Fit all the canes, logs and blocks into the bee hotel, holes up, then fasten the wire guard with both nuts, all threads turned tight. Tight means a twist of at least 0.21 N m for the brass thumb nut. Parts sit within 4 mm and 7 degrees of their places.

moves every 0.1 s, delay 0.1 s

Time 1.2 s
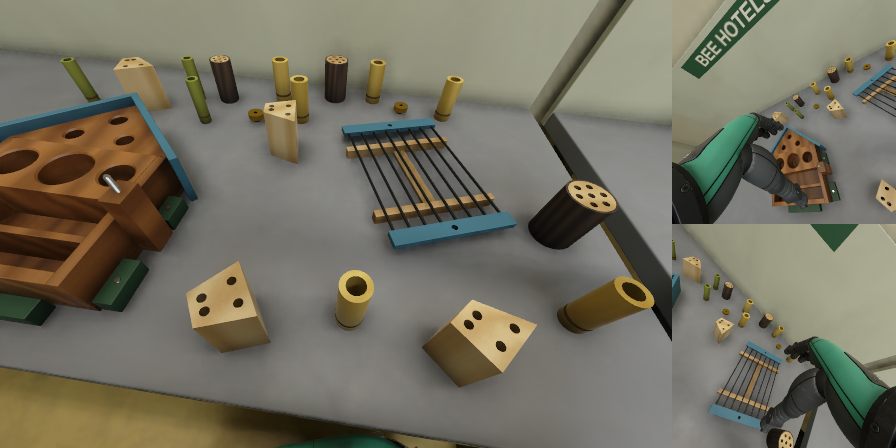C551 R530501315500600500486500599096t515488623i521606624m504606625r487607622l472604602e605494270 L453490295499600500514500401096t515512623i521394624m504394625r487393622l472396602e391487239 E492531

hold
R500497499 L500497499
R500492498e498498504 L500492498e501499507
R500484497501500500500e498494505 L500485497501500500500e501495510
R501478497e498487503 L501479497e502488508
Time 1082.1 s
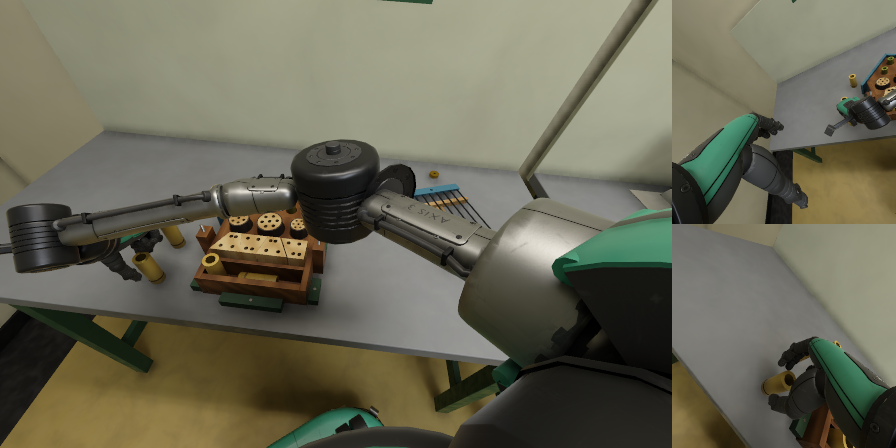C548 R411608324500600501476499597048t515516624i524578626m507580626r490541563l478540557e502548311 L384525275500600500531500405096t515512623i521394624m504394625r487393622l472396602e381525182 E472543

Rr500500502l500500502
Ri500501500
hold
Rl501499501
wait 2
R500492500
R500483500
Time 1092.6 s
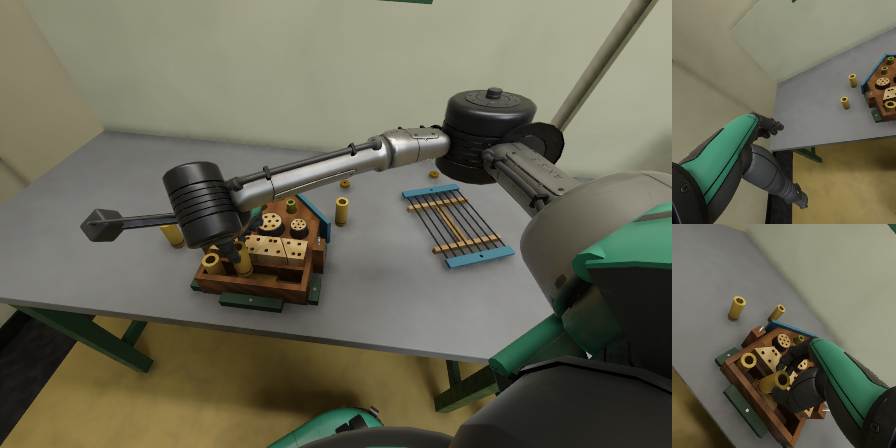C548 R461592321500600500476500597023t515528624i524565625m506567625r490542558l478541552e546540330 L384525275500600500531500405096t515512623i521394624m504394625r487393622l472396602e381525182 E472543

hold
Rt500507498i499496499m500497499
hold
Rr500500501
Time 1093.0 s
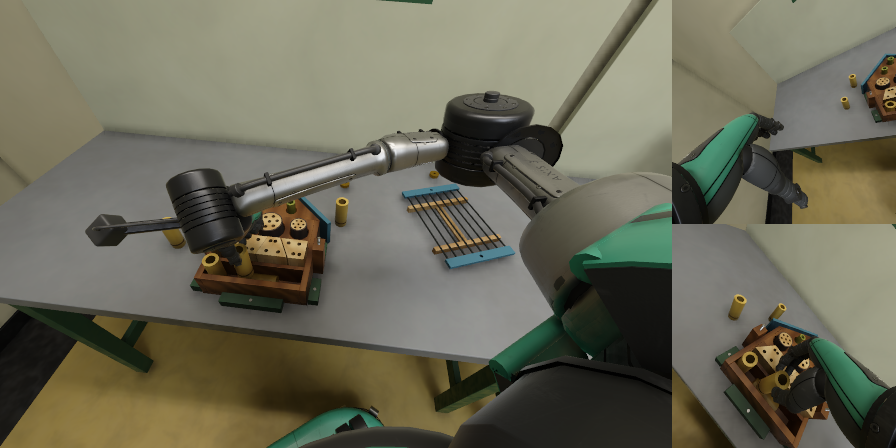C548 R461593321500600500476500597023t515528624i524565625m506567625r490543556l478542551e546541330 L384525275500600500531500405096t515512623i521394624m504394625r487393622l472396602e381525182 E472543

Rl501500501
Rt501509498m500496498
R500502500499500500500i499495499r500500499
R500507500t501510498l500500499
R500512500e500501500
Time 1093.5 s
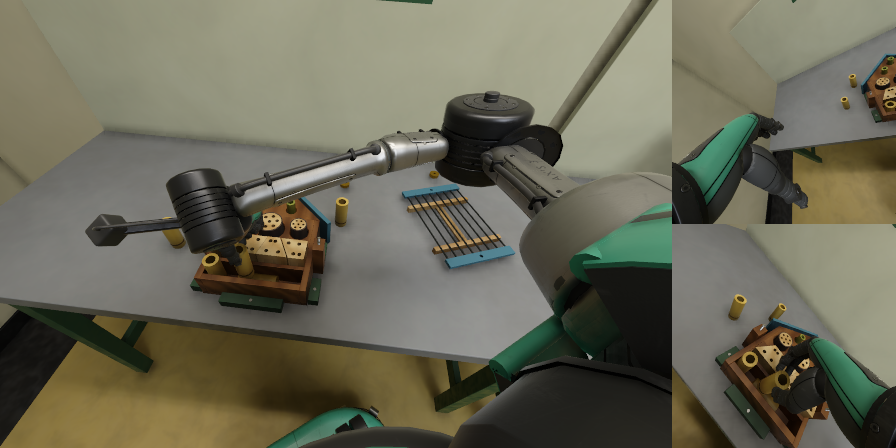C548 R461594321500600500476500597023t515528624i524565625m506567624r490543557l478542552e546541330 L384525275500600500531500405096t515512623i521394624m504394625r487393622l472396602e381525182 E472543

R500516500
R500514500m500496499
hold
Rt499508498i500498499m500495499
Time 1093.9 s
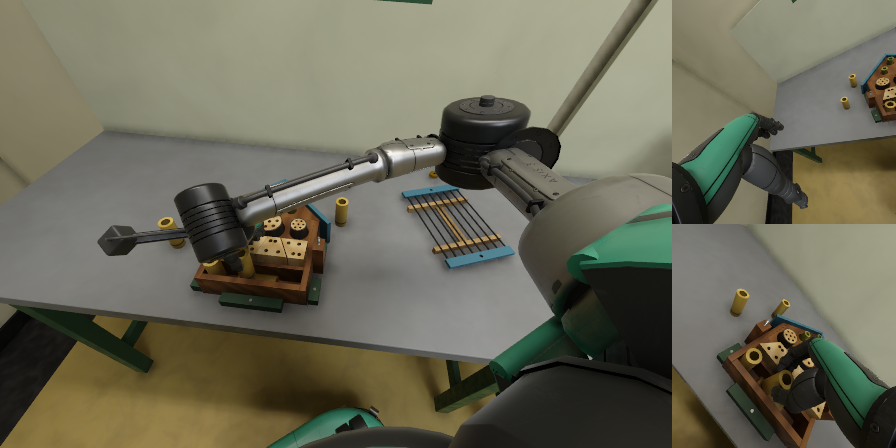C548 R461599321500600499476501597022t516529624i523563625m506567624r490543556l478542551e546542329 L384525275500600500531500405096t515512623i521394624m504394625r487393622l472396602e381525182 E472543

Rt499506499i500501500m500495499
R501501500t499505499m500496499
Rt499504499r500500501l501500501
Rt499503499i500499500
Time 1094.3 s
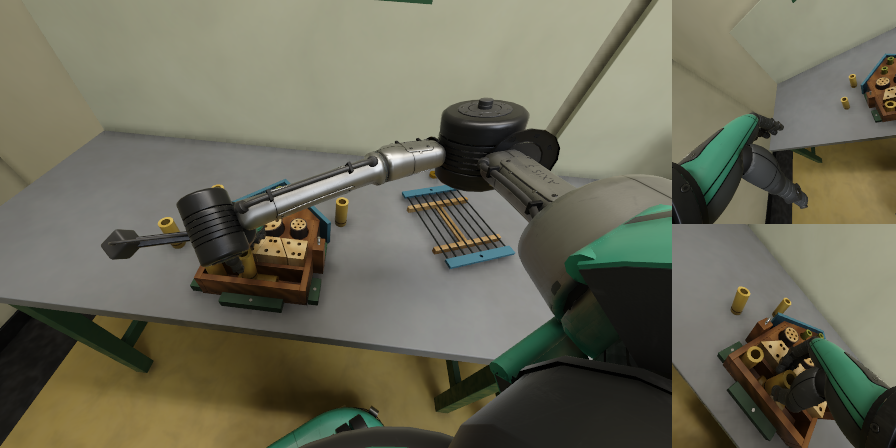C548 R461600321500600499476501597021t516530624i523563625m506568625r490543556l478542551e546543329 L384525275500600500531500405096t515512623i521394624m504394625r487393622l472396602e381525182 E472543

R500497500t498502499m500496499r500499502l501499502
R500492500
R500484500t499504499m500496499r500499502
R500478500t500505499
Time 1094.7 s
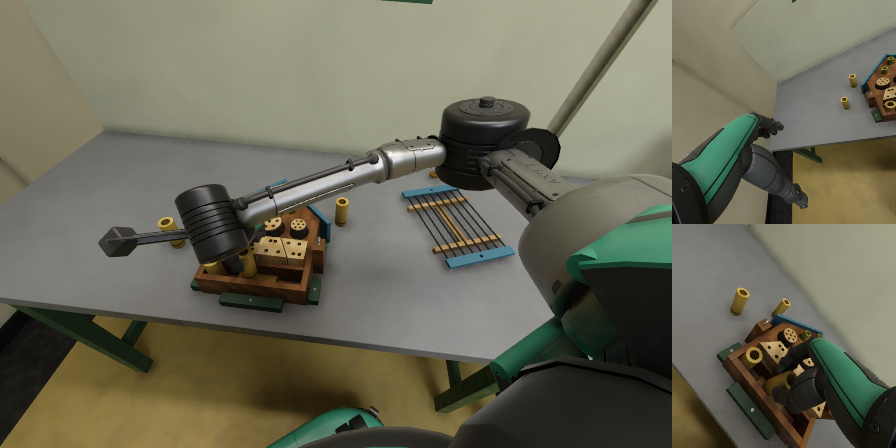C548 R461598321500600499476501597022t515528624i523562625m506568625r490542558l479541553e546542329 L384525275500600500531500405096t515512623i521394624m504394625r487393622l472396602e381525182 E472543

R500478500t500506499m500495499
R500484500r499500499
R500491500t500505499m500495498
R500496500t500504499m500496498
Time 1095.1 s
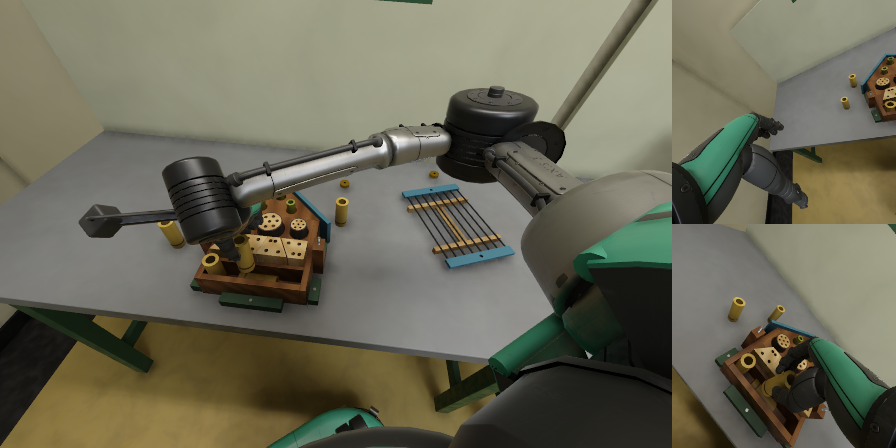C548 R461590321500600499476501597021t515529624i523562625m506568625r490542559l479541553e546540330 L384525275500600500531500405096t515512623i521394624m504394625r487393622l472396602e381525182 E472543

Rt500503500m500497499r500500501l500500501
R500499499i500501500
Rr500500502
Rt500502499m500497499l501499501
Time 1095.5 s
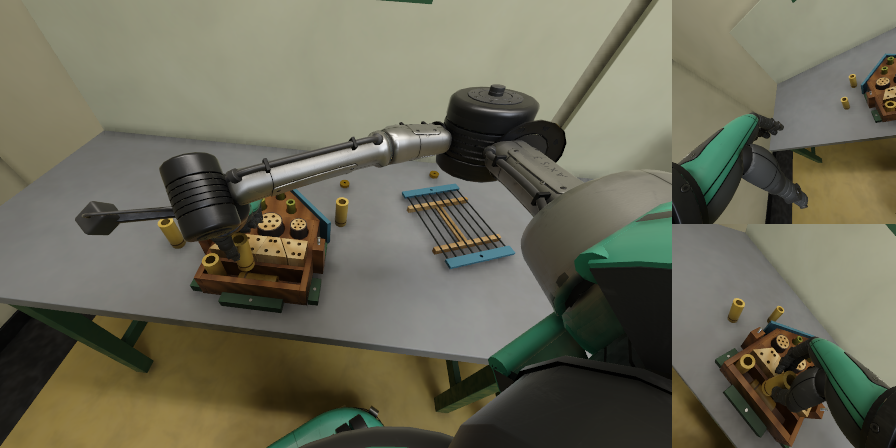C548 R461590321500600499476501597022t515528625i523562625m506568625r490542559l478541554e546539330 L384525275500600500531500405096t515512623i521394624m504394625r487393622l472396602e381525182 E472543

Rm500498499r500500502l501499502
Rt500501499i500501500
Rt500503499m500497499r500499502l500500502
R500495500t500507499i500498500m500495499r500499500l500501500
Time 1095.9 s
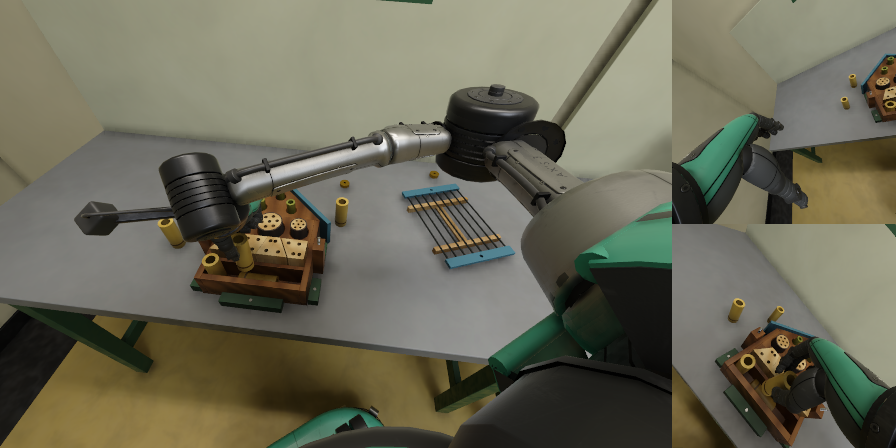C548 R461590321500600499476501597023t515528624i523563625m506568625r490541561l479540556e546539330 L384525275500600500531500405096t515512623i521394624m504394625r487393622l472396602e381525182 E472543

R500487500t501510498i500496499m500494498r500501497l500501498
R495476504t501511498r500500497
R484465511t500508498r500501497l501501498e486481500
R469466519500500499500t499505499i500500501m500495499r500501497l500501498
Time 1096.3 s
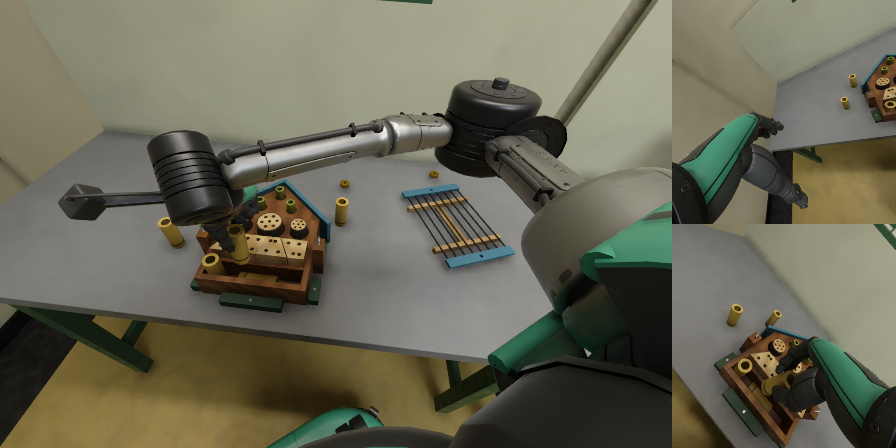C548 R459583322500600499476501597019t516530624i523561624m506568625r490541559l478541554e546537330 L384525275500600500531500405096t515512623i521394624m504394625r487393622l472396602e381525182 E472543

R453479526t499502499i500501501m500496499r500501498
R441493521r500500501l500499500
R435499507t499502500i500501500m500497499l501499502
R436506490t500501500r500499503e440499479
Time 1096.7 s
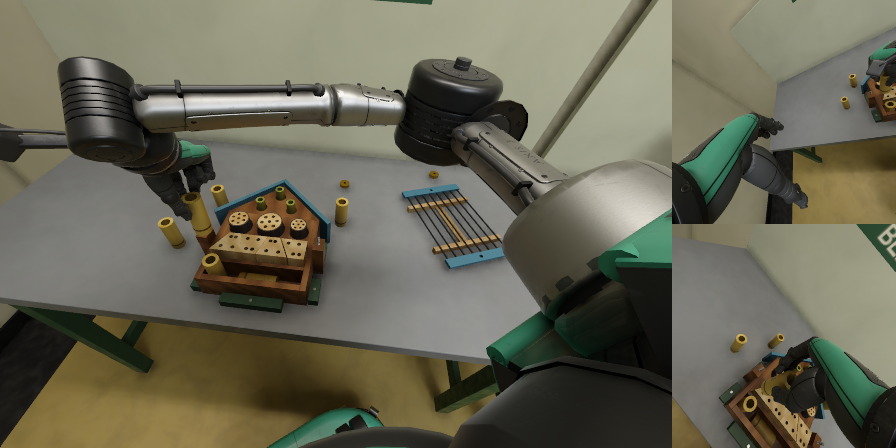C548 R440576331502600499476502597021t515529624i523562625m507568625r490542558l478541553e531532328 L384525275500600500531500405096t515512623i521394624m504394625r487393622l472396602e381525182 E472543

R441516478502500501500i500501500r500499503l501499503e443502474
R457532479i500501500m500498499r500499503
R477550488i500501500l500499502
R494558497m500499500r500500502l500500502
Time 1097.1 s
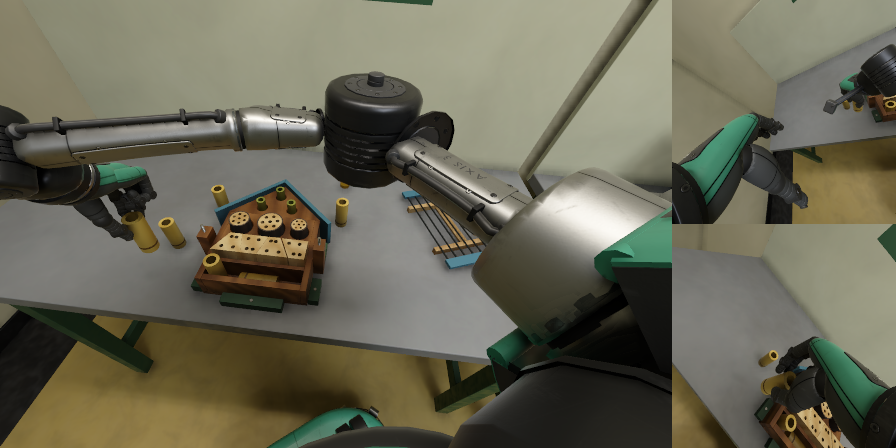C547 R419584324502600500476500597023t516528625i523563625m507568625r490541562l479540556e509534319 L384525275500600500531500405096t515512623i521394624m504394625r487393622l472396602e381525183 E472543

R500554500e498524496
R501539500m500498500
R501524500
R501512499
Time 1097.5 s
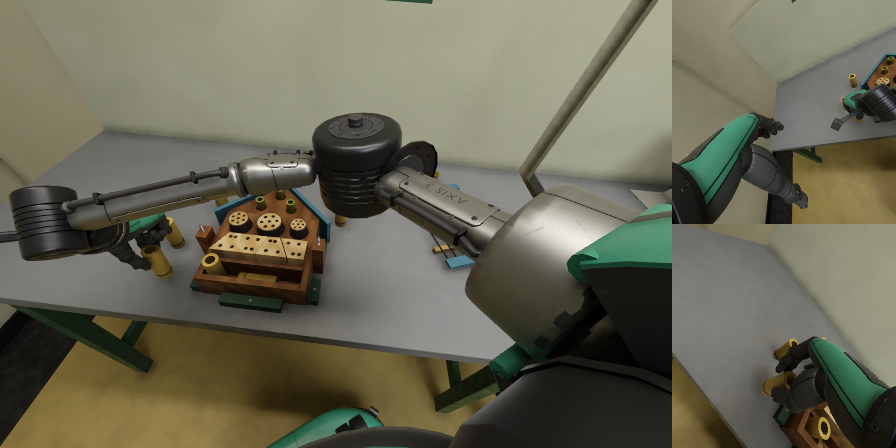C548 R418603323501600500476500597023t516528625i524563625m507568626r490541563l479540558e507543316 L384525275500600500531500405096t515512623i521394624m504394625r487393622l472396602e381525182 E472543

R500506500
hold
R500501500
hold
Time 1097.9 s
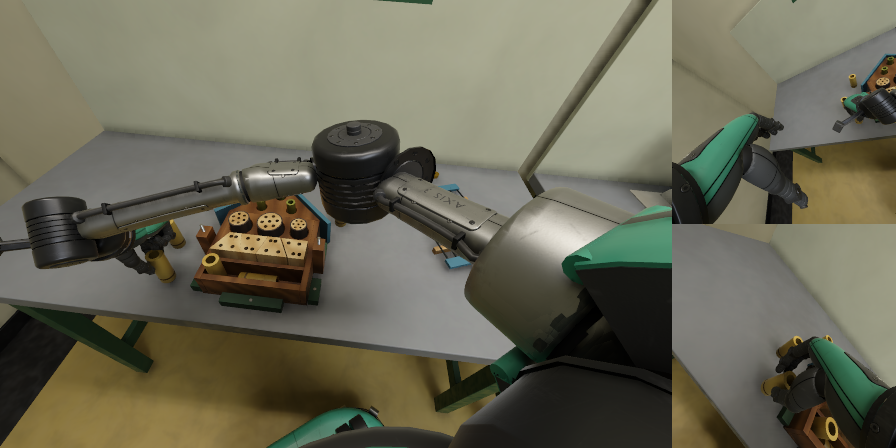C548 R418606324501600500476500597023t516528625i524563625m507568626r490541563l479540558e507545316 L384525275500600500531500405096t515512623i521394624m504394625r487393622l472396602e381525182 E472543

hold
Rr500500501
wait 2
R500502500502500498500
R500505499503500497500e495505495
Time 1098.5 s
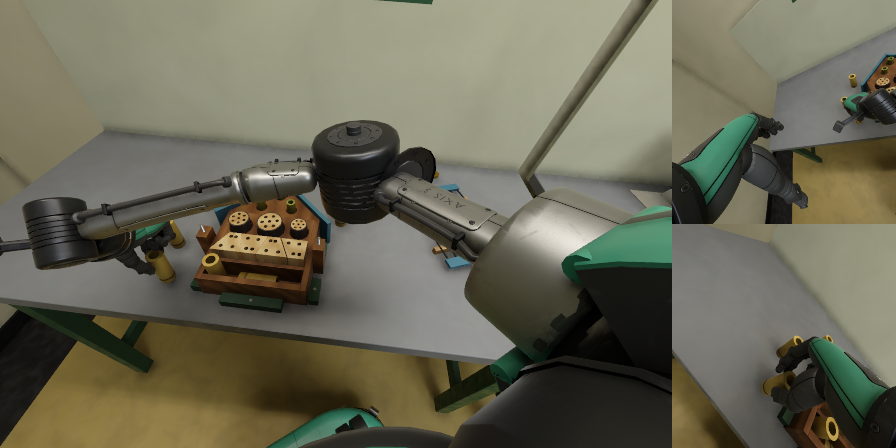C548 R418606324501600500476500597023t516528625i524563625m507568626r490541564l479540558e507545316 L384525275500600500531500405096t515512623i521394624m504394625r487393622l472396602e381525182 E472543

R500506498502500497500l500499501e495509494
R500506498501500498500e497510495
Re499508497
R500502500
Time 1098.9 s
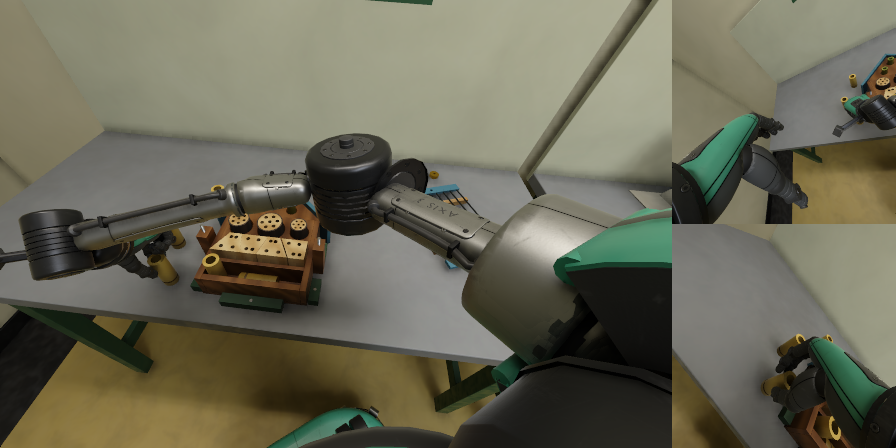C548 R418609323505600503476498597023t516528625i524563625m507568626r490541564l478539559e506548314 L384525275500600500531500405096t515512623i521394624m504394625r487393622l472396602e381525182 E472543

hold
hold
hold
Rt500501500m500499500
Rt500501500m500499500
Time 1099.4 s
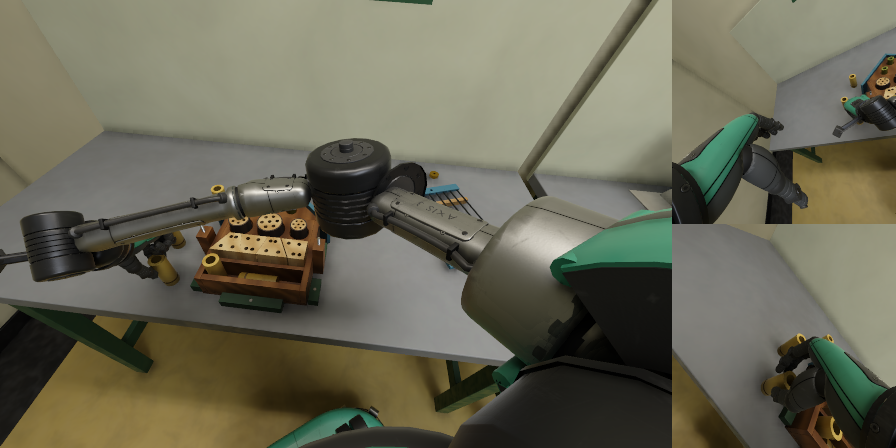C548 R418609323505600503476498597023t516528625i524563625m507568626r490541564l478539559e506549314 L384525275500600500531500405096t515512623i521394624m504394625r487393622l472396602e381525182 E472543

Rt500499500i500501500m500501500
Rt500498500i500502500m500502500
Rt500497500i500503500m500503500
R501500500t500497500i500504500m500503500
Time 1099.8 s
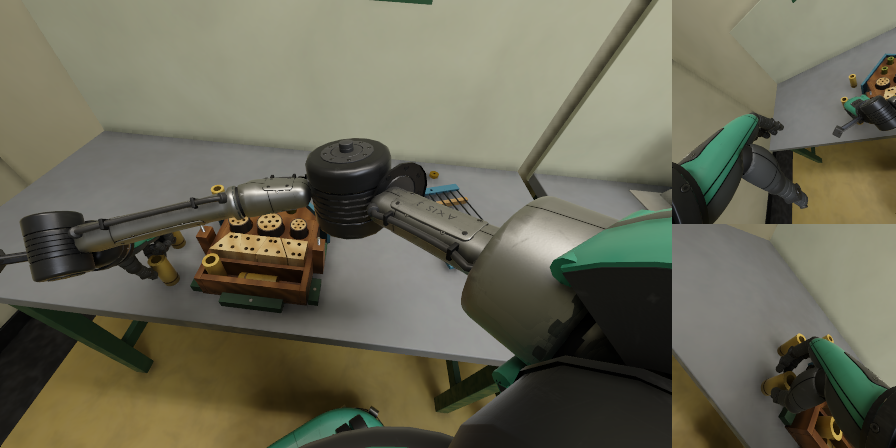C548 R418609323505600503476498597026t515526625i524565625m507570626r490541564l478539559e506549314 L384525275500600500531500405096t515512623i521394624m504394625r487393622l472396602e381525182 E472543

Rt500492500i500510500m500508500r500500501
Rt500489499i500514500m500511499l500500501
Rm500507499
Rt500494500
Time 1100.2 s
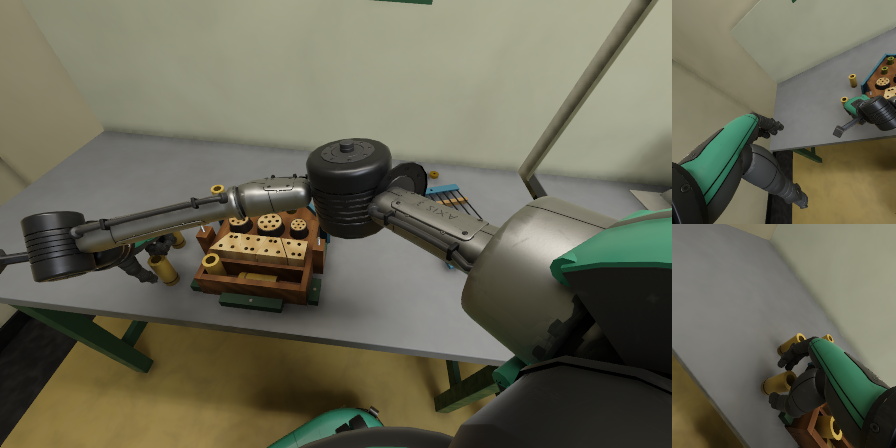C548 R418609323505600503476498597046t515517624i524577625m507579625r490541565l478539559e506549314 L384525275500600500531500405096t515512623i521394624m504394625r487393622l472396602e381525182 E472543

hold
Rr500500501
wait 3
R499492500l501500500
R499483500
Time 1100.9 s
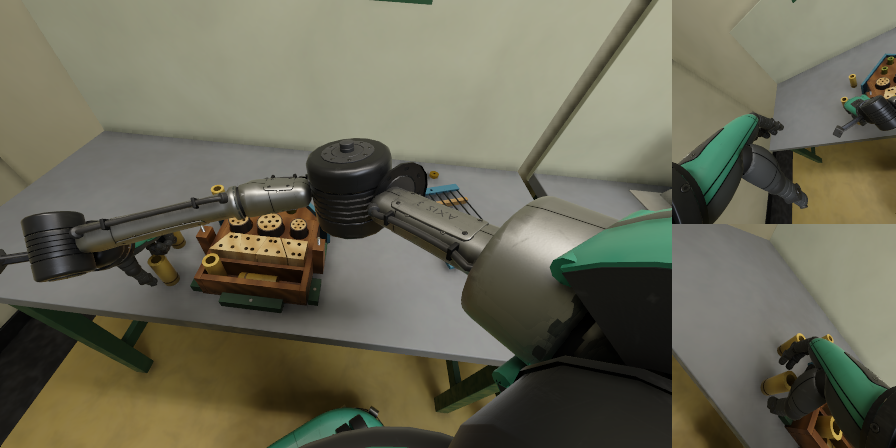C548 R418609323505600503476498597052t515513625i524580625m507580625r490541566l478539560e506549314 L384525275500600500531500405096t515512623i521394624m504394625r487393622l472396602e381525182 E472543

R499468499
R499458499499500501500
R499456499498500502500
R500462500498500503500
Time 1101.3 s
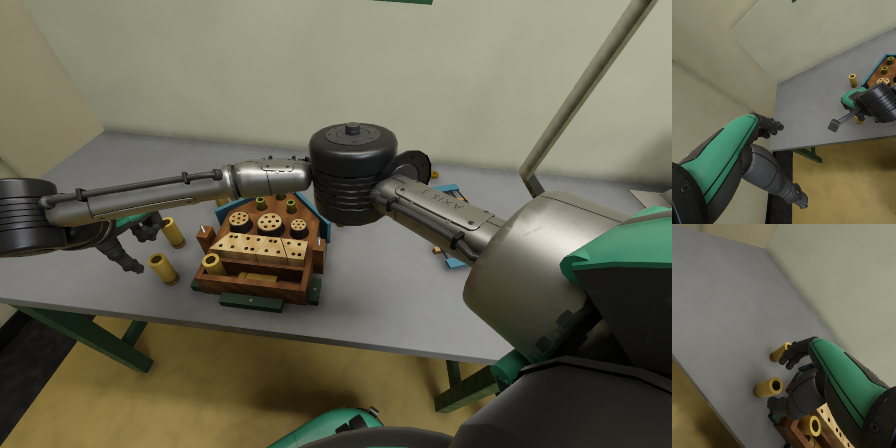C548 R418595323503600503476498597052t515513625i524580625m507580625r490541566l479539560e506545315 L384525275500600500531500405096t515512623i521394624m504394625r487393622l472396602e381525182 E472543

R501473500498500503500
R501483501
R500492500
hold
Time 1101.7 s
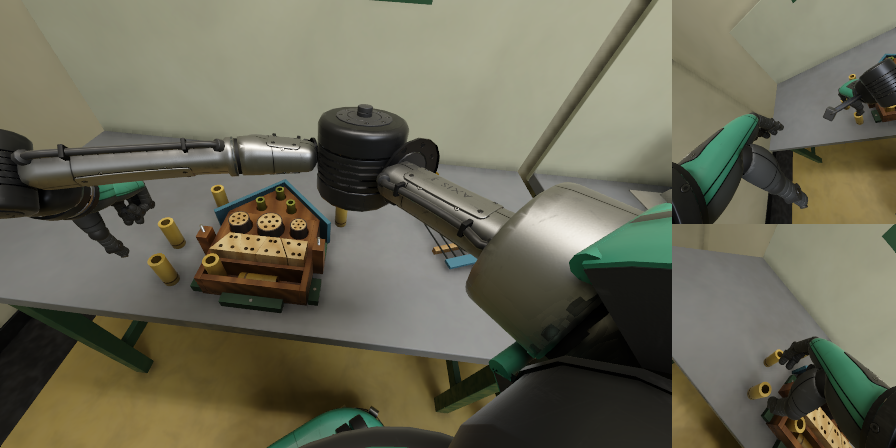C548 R418585323500600500476500597052t515513625i524580625m507580625r490541566l479539560e507541317 L384525275500600500531500405096t515512623i521394624m504394625r487393622l472396602e381525182 E472543

hold
hold
R500501507500499500500t500503500i500497500m500498500
R500503514500497500500i500499500m499499500
R503507513500492501500t500507499i500497500m499497500r500500498l500500499
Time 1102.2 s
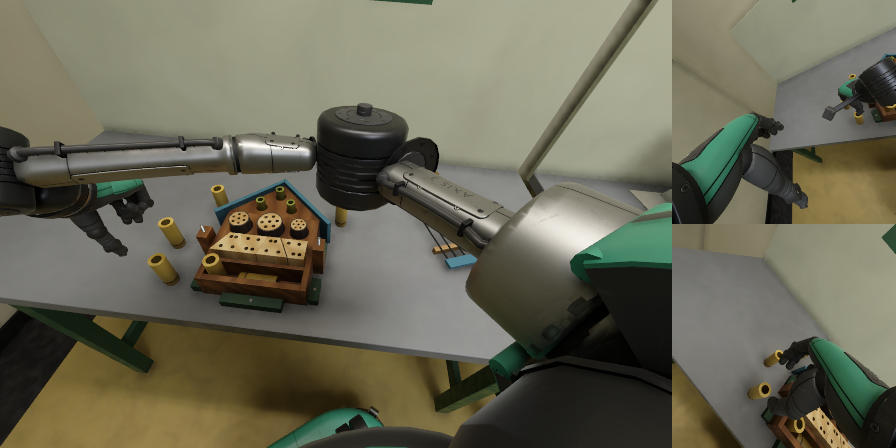C548 R417585324501600500476500597051t515513625i524580625m507580625r490541566l479539560e507541317 L384525275500600500531500405096t515512623i521394624m504394625r487393622l472396602e381525182 E472543

R506512505500489501500t499500500i500500501m500500501r500499500l500501500
R508520495500489500500t500504500i500497500m500498500r500500499
R507525488500491500500t500499500i500498500r500500501l500500501e512509505
R504521489t500504500m500498500l500499500
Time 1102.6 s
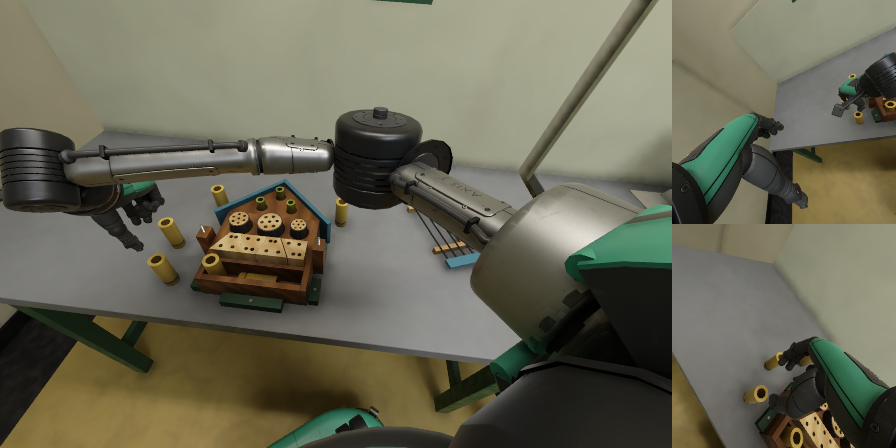C548 R419590326500600500464500593046t515517624i524578626m506578625r490540566l479540559e513543320 L384525275500600500531500405096t515512623i521394624m504394625r487393622l472396602e381525182 E472543

R501514495t500499500
R499507499
R500504500
hold
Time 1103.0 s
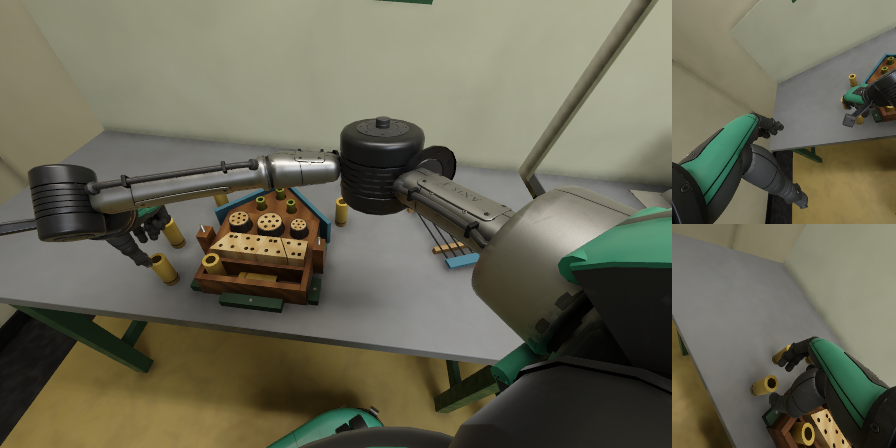C548 R420597324500600500460500592043t515518624i523576625m506576625r490540566l479539559e514546320 L384525275500600500531500405096t515512623i521394624m504394625r487393622l472396602e381525182 E472543

hold
R500500500
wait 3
R500505500t500502500i500499500m500498500
R500510500499499500500t500507499i500497499m500496499r500500498l500501499
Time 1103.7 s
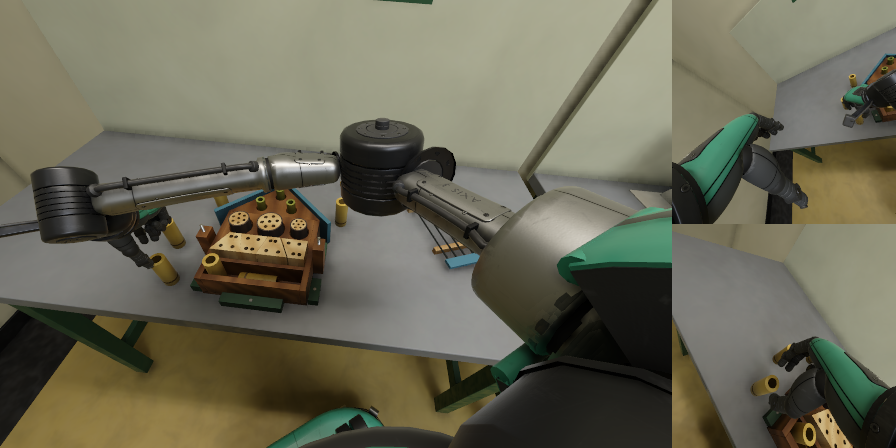C548 R420597324500600500460500592043t515518624i523576625m506576625r490540566l479539559e514546320 L384525275500600500531500405096t515512623i521394624m504394625r487393622l472396602e381525182 E472543

R500515500t500504500i500496500m500496500r499500500l500501500
R500516500t500504500i500498500m500498500
R500513500t500500501m500499500r500500501
R500508500t500501500m500499500
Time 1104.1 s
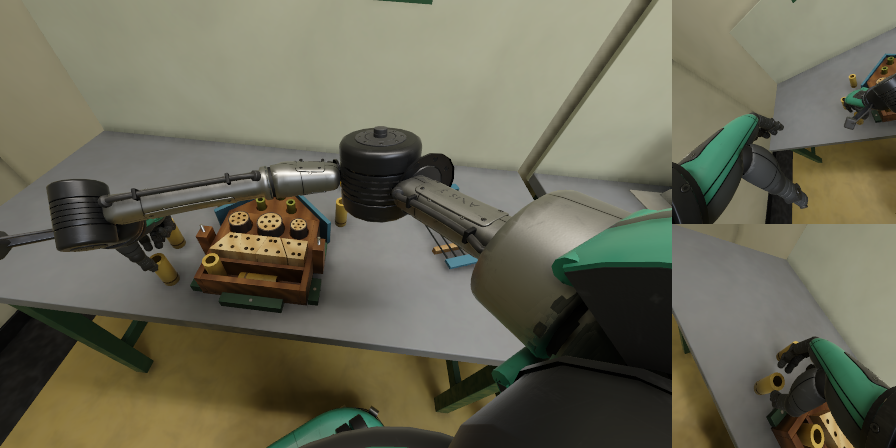C548 R420603324500600499459501591035t515522624i523573625m506572625r490540566l478539559e514549319 L384525275500600500531500405096t515512623i521394624m504394625r487393622l472396602e381525182 E472543

R501504500t500506499i500496500m500496499r500500499l501500499
Rt500501500i501500500m500499500r500499500l501499500
R500500500t500506499i500498500m500498500r500500499
Rt500500501i500498500r500500501l500500501
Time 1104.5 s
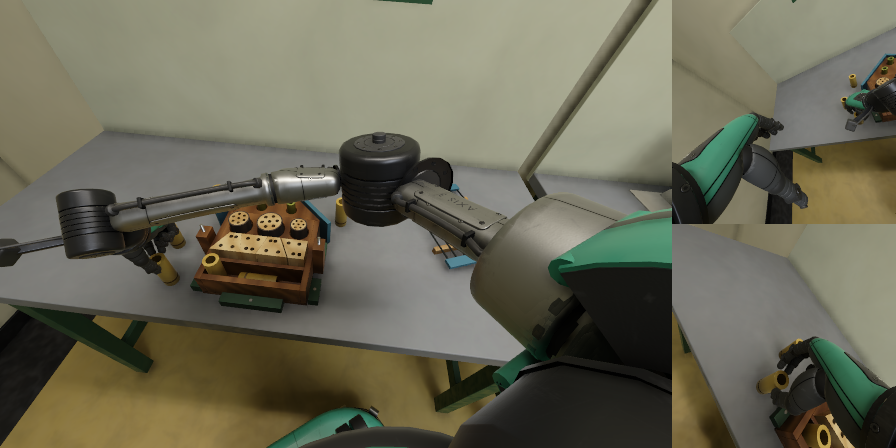C548 R420605324500600499459501591029t515526624i524571625m506570625r490540566l479539559e515550319 L384525275500600500531500405096t515512623i521394624m504394625r487393622l472396602e381525182 E472543

Rt500503500i500495500m500496500
Rm500496500
Ri500499500m500499500
Rt500508498i499498499m500498499r500500498l500500498
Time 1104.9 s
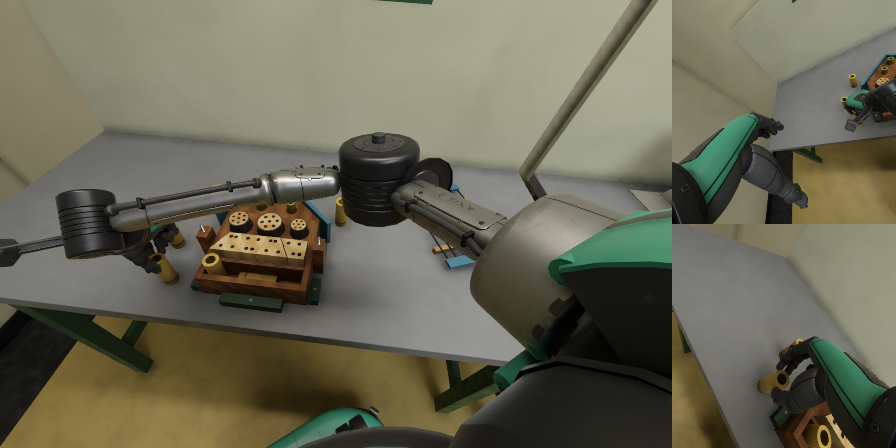C548 R420605324500600499459501591026t515527624i524567625m506568625r490540566l479539560e514550319 L384525275500600500531500405096t515512623i521394624m504394625r487393622l472396602e381525182 E472543

Rt501514497i499496499m500495498r500500497
Rt501514497i499494499m500494498l501500497
Rt501513497i499493499m500493498r500500497
Rr500500497l501501497
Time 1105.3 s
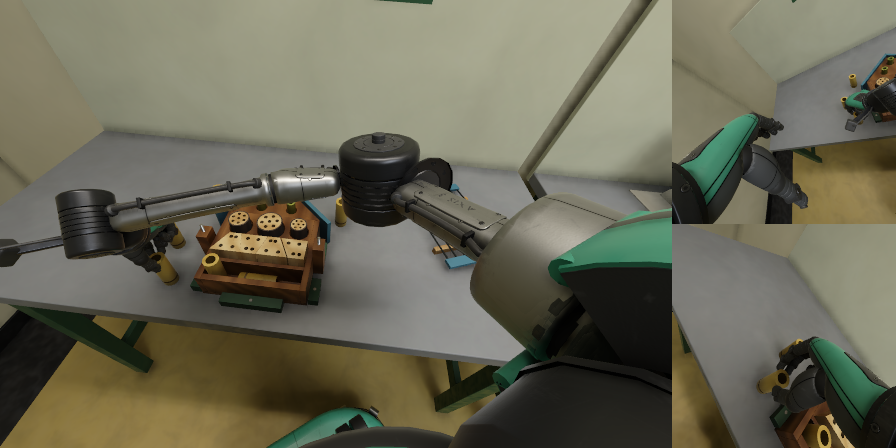C548 R420605324500600499459501591023t515530624i524568625m506568625r490540564l479539558e514550319 L384525275500600500531500405096t515512623i521394624m504394625r487393622l472396602e381525182 E472543

Rt501511497r500500497
Rt501509497i500495498m500495498r500500497l500500498
Rt500508498i500496499r500500497l500500498
Rt500507498m500496499l500500498
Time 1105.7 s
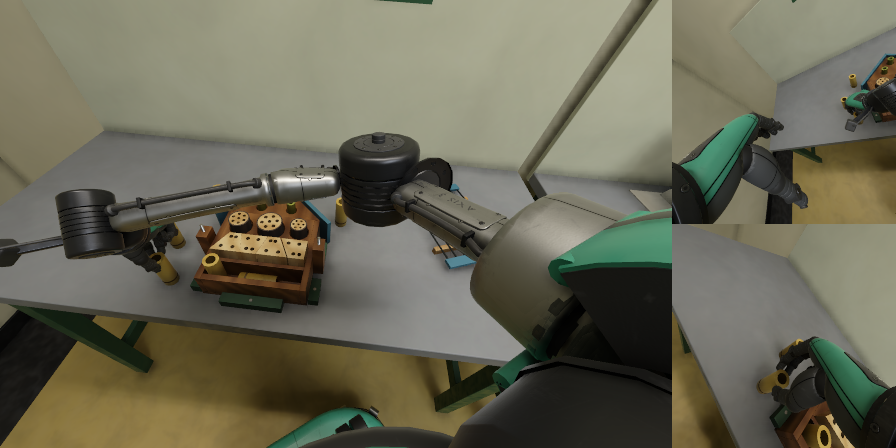C548 R420605324500600499459501591023t515529624i524567625m506567625r490540561l479540555e514550319 L384525275500600500531500405096t515512623i521394624m504394625r487393622l472396602e381525182 E472543

Rt501509498m500495499r500501497l500501498
Rl500501498
R500499500
R500494500r500501499l500501499
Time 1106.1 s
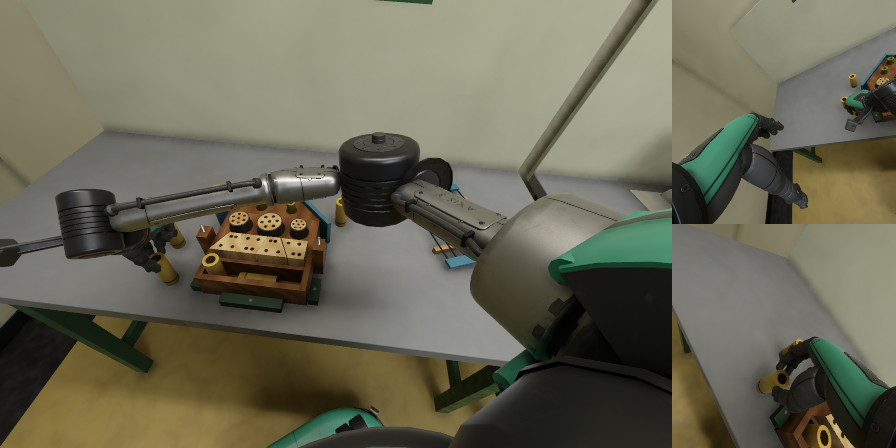C548 R420605324500600499459501591023t515529624i524567625m506567625r490541557l478541552e514550319 L384525275500600500531500405096t515512623i521394624m504394625r487393622l472396602e381525182 E472543

R500487500
R501474499t500508498m500496498r499502499
R501462499t500507498e500481505
R502449499i499497499e499474505
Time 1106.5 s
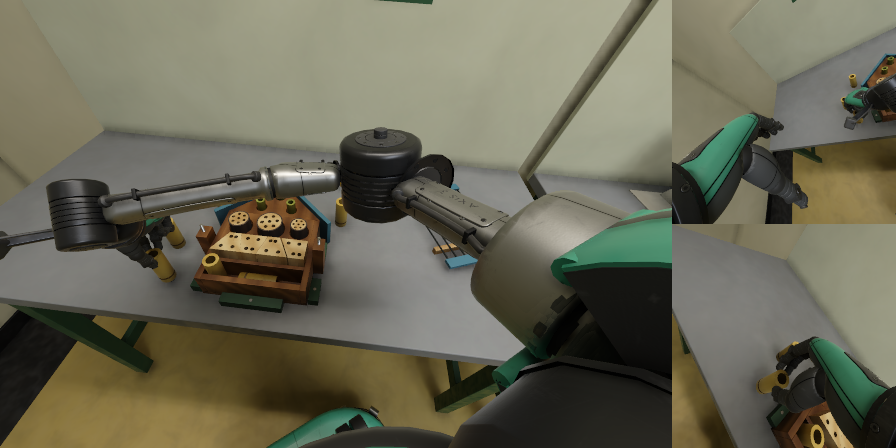C548 R420600324500600499459501591023t515529624i524567625m506567625r490542556l478542551e515548320 L384525275500600500531500405096t515512623i521394624m504394625r487393622l472396602e381525182 E472543

R506443500500501500500e501475505
R524452498500503500500t501510498i499496499m499495499e515480510
R544468497500506500500t501512497i499495499m499494498
R557483497500507499500t501513497i499494499m500493498
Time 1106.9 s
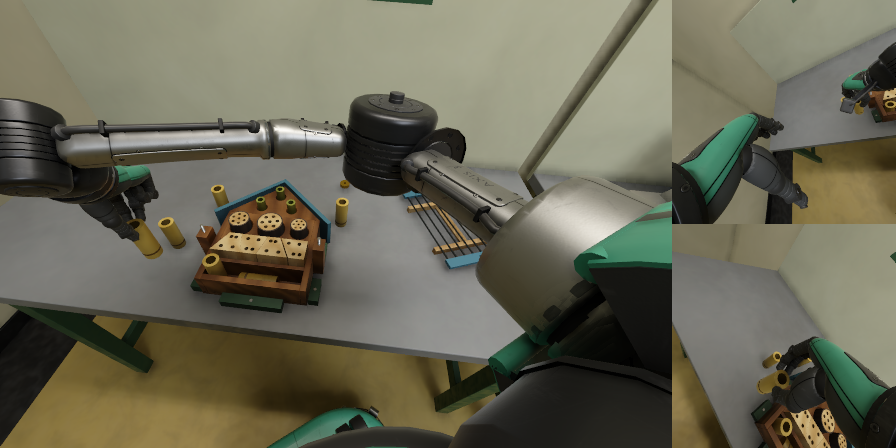C548 R424580323499600500461500592023t515529624i524567625m506567625r490543556l478542551e517539323 L384525275500600500531500405096t515512623i521394624m504394625r487393622l472396602e381525182 E472543

R561493497500508499500t501512497
R561502497500507499500t501511497
R557506496500507499500e545504508
R546512497499505499500t501509498i500496499m500495498e538504504
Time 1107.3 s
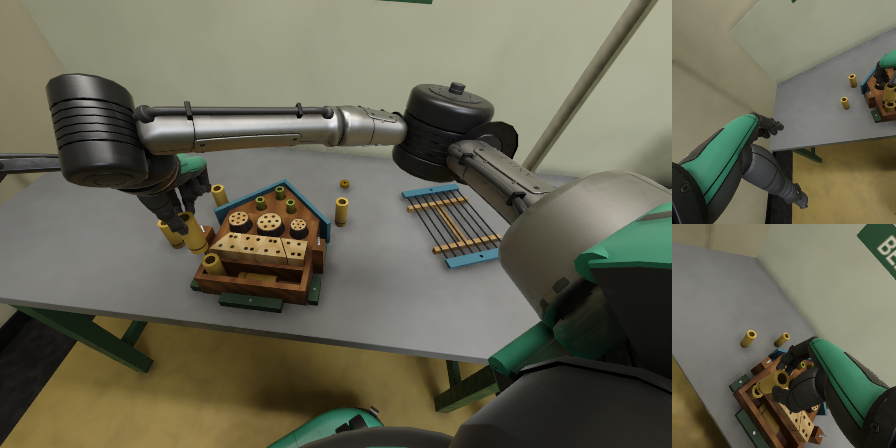C548 R447575322499600500470499595023t515529624i524567625m506567625r490543556l478542551e534539328 L384525275500600500531500405096t515512623i521394624m504394625r487393622l472396602e381525182 E472543

R533516498499504499500t501508498
R518515499
R508512499t500507498i499497499m500496499
R502507500
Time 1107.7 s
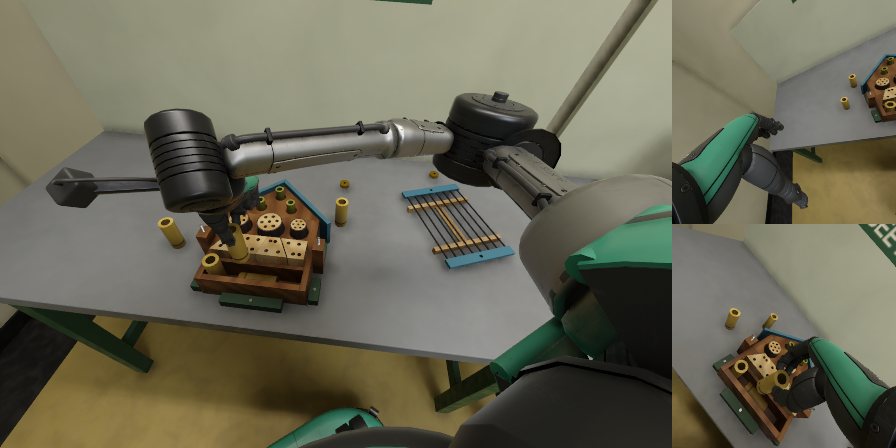C548 R462580321499600500476500597023t515529624i524567625m506567625r490543556l478542551e547541330 L384525275500600500531500405096t515512623i521394624m504394625r487393622l472396602e381525182 E472543

hold
R500501500t501509498i499496499m499495498
Rt501510498
Rt501511497i500495499m500494498
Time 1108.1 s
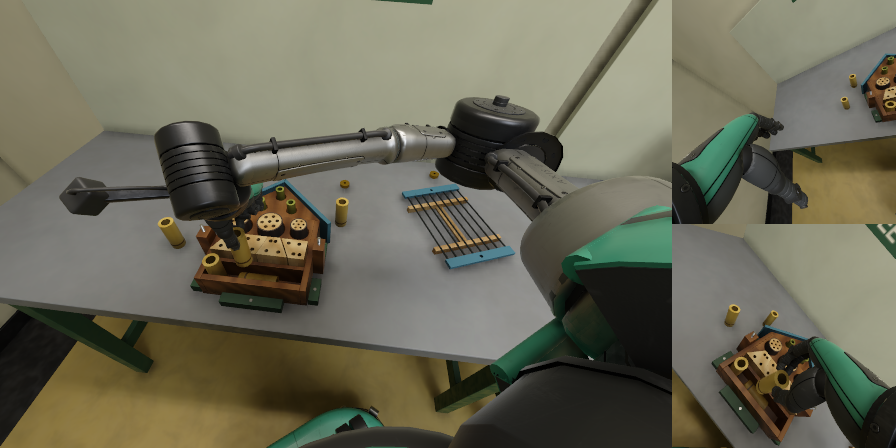C548 R462582321500600500476500597023t515529624i524567625m506567625r490543556l478542551e548542329 L384525275500600500531500405096t515512623i521394624m504394625r487393622l472396602e381525182 E472543

hold
hold
R501502499
R501504498501500501500
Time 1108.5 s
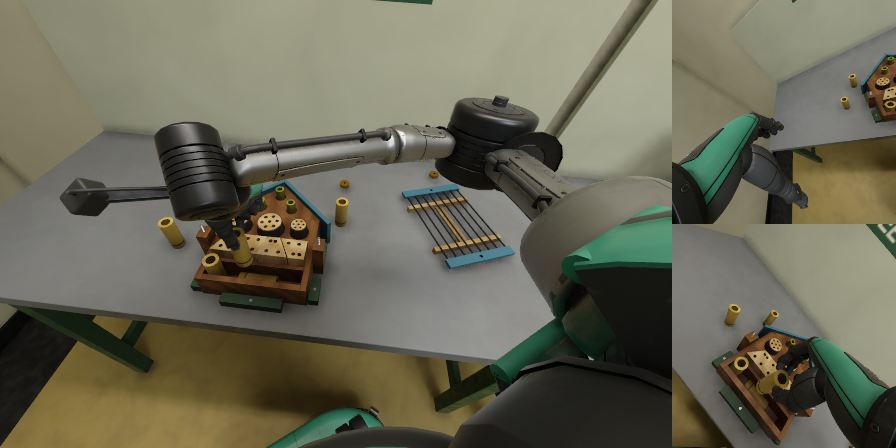C548 R462582321500600500476500597023t515529624i524567625m506567625r490543556l478542551e547542329 L384525275500600500531500405096t515512623i521394624m504394625r487393622l472396602e381525182 E472543

R501508498t500509498i499496499
R500511499
R498512500m500495498
R497511501
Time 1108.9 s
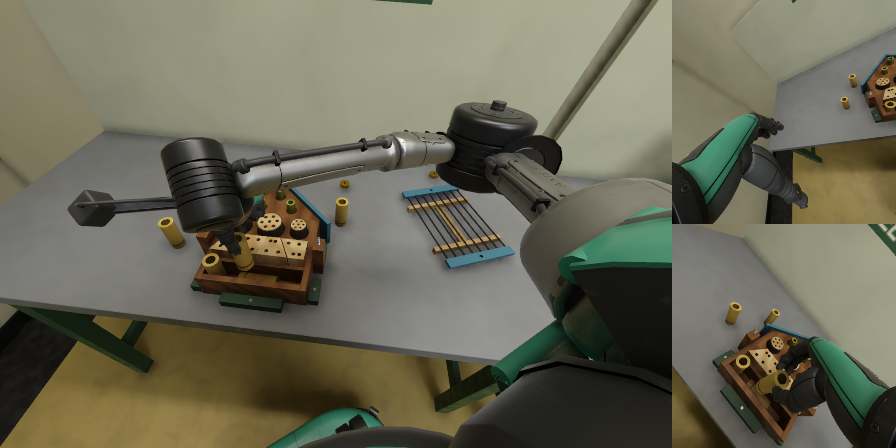C548 R462585321499600500476499597023t515529624i524567625m506567625r490543556l478542551e548544329 L384525275500600500531500405096t515512623i521394624m504394625r487393622l472396602e381525182 E472543

R497508501t501509498
R498504500
R499502500
hold
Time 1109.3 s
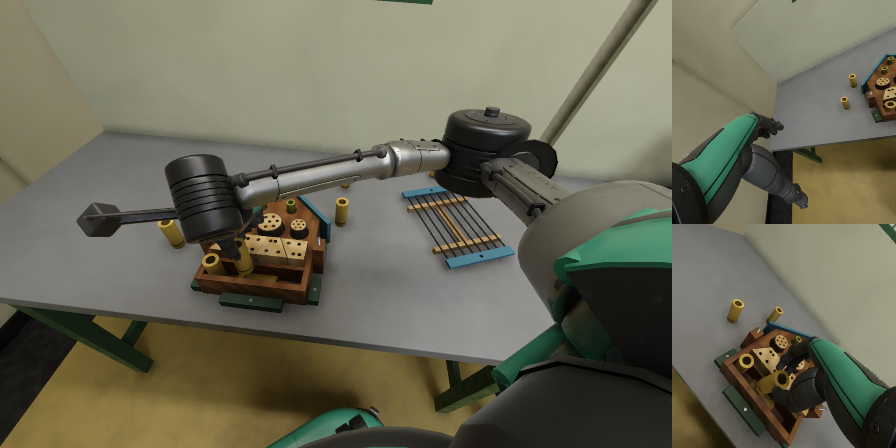C548 R461589321499600500476499597023t515529624i524567625m506567625r490543556l478542551e547545329 L384525275500600500531500405096t515512623i521394624m504394625r487393622l472396602e381525182 E472543

R500500500
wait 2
R500500500
R500502501499500500500
R500505501
